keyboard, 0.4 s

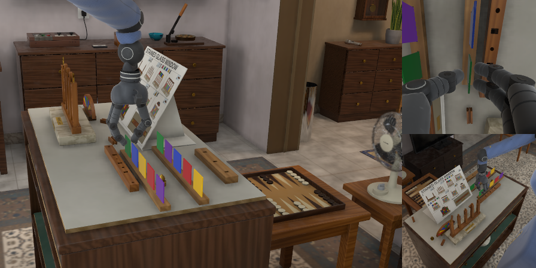R -203 526 1419, -4 100 -2, -92 -4 -39, 15, tips 0 -20 176, 15 18 178, -15 18 178. Base. Camera 610, 1 34 94, 100 -4 0

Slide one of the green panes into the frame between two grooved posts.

> x10 thumb 0 5 -1 index 0 -4 0 middle 0 -5 0
